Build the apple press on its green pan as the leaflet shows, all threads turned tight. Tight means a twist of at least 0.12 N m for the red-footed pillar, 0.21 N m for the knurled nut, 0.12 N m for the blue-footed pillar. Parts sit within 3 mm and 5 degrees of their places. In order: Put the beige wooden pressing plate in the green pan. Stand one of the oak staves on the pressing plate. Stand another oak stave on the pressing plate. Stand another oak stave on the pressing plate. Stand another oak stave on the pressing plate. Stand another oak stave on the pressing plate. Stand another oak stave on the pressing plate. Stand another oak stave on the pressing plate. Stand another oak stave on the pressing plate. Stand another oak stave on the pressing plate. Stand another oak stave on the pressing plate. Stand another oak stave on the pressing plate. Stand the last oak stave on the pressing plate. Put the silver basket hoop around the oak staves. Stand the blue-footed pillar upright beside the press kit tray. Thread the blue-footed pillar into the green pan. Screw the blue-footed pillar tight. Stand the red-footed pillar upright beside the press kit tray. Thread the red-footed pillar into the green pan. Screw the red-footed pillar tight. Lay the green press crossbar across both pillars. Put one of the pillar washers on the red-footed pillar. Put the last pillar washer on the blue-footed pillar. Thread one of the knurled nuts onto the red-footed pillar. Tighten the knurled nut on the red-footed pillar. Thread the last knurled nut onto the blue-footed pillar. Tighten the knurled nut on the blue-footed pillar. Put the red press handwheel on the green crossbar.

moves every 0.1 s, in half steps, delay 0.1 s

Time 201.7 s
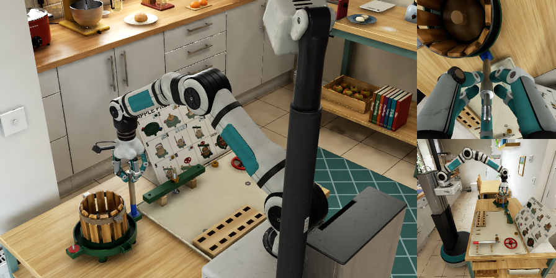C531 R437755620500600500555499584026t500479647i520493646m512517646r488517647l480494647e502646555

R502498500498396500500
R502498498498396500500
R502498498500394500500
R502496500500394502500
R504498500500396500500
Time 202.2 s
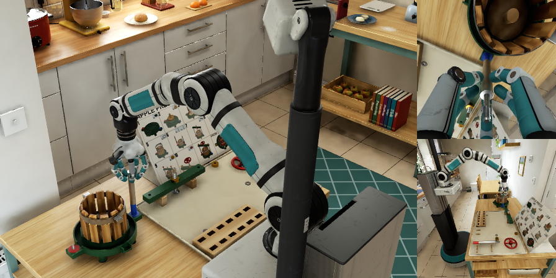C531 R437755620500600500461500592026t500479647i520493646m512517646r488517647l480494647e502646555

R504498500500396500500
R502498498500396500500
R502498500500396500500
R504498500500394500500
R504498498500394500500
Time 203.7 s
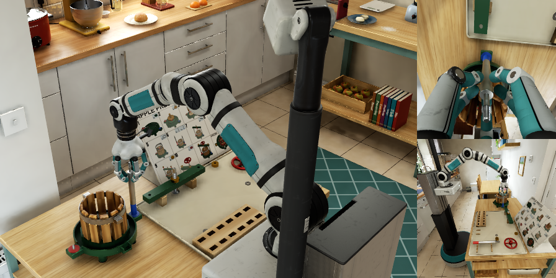C531 R437755620501600500495500400026t500479647i520493646m512517646r488517647l480494647e502646555

hold
R502498500500500500500
hold
Rm500501500
R504498498500502500500t500504500i497501500m498498500r502497500l504501500
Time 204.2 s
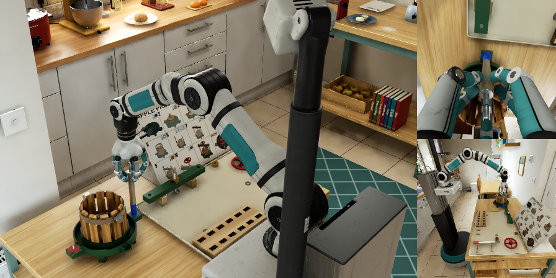C531 R437755620500600500496500400026t500479647i520493646m512517646r488517647l480494647e502646555

R504498498500504500500t500505500i496501500m498497500r503496500l505501500
R504498500500506500500t500505500m498497500r503496500l505502500
R502498500500508500500t500505500i496502500m497496500r503496500l505502500
R502498500500516500500t500500499i496502500r503495499l501500499
R504498498500526500500t500499499i496502500m500501500r500499499
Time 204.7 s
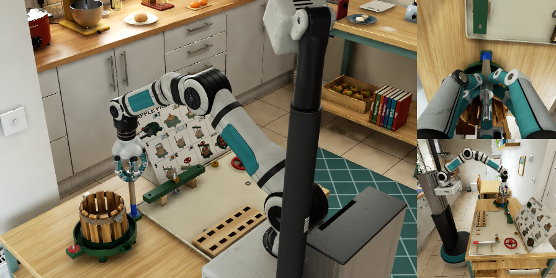C531 R437755620500600500491500400018t500484647i517494646m510514646r490514647l484495647e502646555

R504498498500550502500t500508496i493502496m495494496r505492495l509503495
R502498500500580502500t500517492i482506488m489485489r512483488l522507488
R502498500500598500500t500524486i473509478m483476479r518475478l531509478
R504498498500602500500t500524485i471509477m482475477r518473476l532509476
R504498498500604500500l531508477
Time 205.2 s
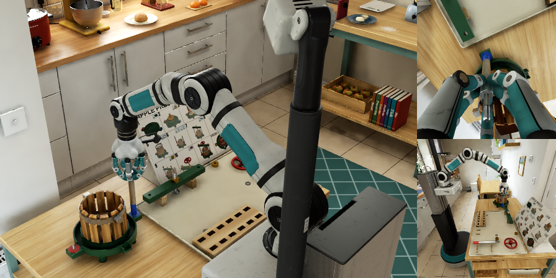C531 R437755620500600500439500421014t500485646i514495646m509512646r493513646l486497646e502646555

R502496498500606500500i472509478r517473477l531507477
R502496498500604500500
R502496498500604500500
R502496500500604500500
R502496500500604500500
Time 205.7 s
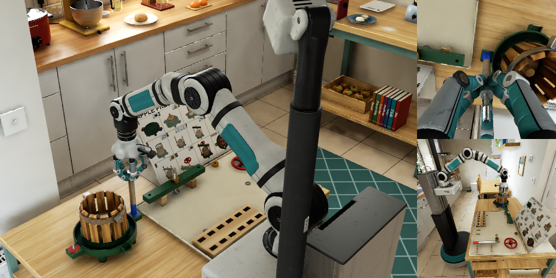C531 R437755620500600501400500506014t500486646i514495646m509512646r493513646l486497646e502646555

R504496498500604500500
R504496500500606502500
R502496500500606502500i472510478m481476478r516472477l531506477
R502496500500604500500
R502496500500604500500
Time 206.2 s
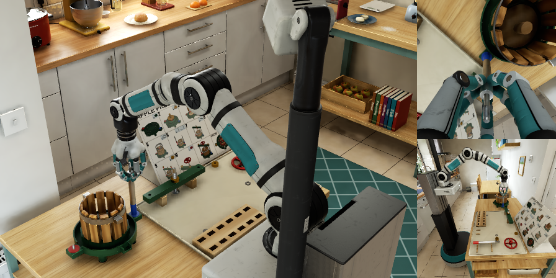C531 R437755620500600500449500586014t500486646i514495646m509512646r493513646l486497646e502646555

R504496500500604502500
R504496498500604502500
R504496498500604500500
R502496500500606500500
R502496500502606500500
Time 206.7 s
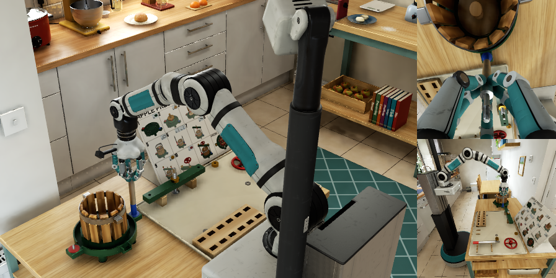C531 R437755620500600500542500591014t500486646i514496646m509512646r492513646l486496646e502646555

R504496498502604500500
R504496498500594500500t500518489i478508484m485481484r512477483l525504483
R504496500500584500500m484483485r509477484l525502484
R502496500502568500500t500520488i475512481m480482482r509474482l527502483
R502496500502550500500t500522486i473515478m477481479r509471479l530501480
